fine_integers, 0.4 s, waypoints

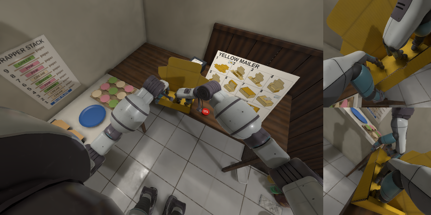R 628 59 825, 24 -1 -97, 17 98 3, 23, tips 22 36 153, 30 79 154, 6 81 154. L 606 211 847, 2 18 -98, -100 4 -2, 43, tips 19 -9 153, 56 -95 156, 7 -50 80. Base. Camera 110 24 1521, 51 18 -84, 34 -94 0
62827,5945,82463,2572,28869,155,2313,2170,3640,15254,2951,7892,15412,596,8094,15410,60599,21054,84694,-20813,21568,1704,4312,1926,-908,15298,5596,-9537,15648,740,-4984,7957,0,0,0

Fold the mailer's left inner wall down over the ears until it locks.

62781,5366,81800,2497,28905,-92,2802,2195,3381,15354,3155,8260,15521,598,8102,15407,60812,20691,82950,-20841,21612,1698,4273,1861,-964,15265,5614,-9592,15661,750,-5037,8248,0,0,1
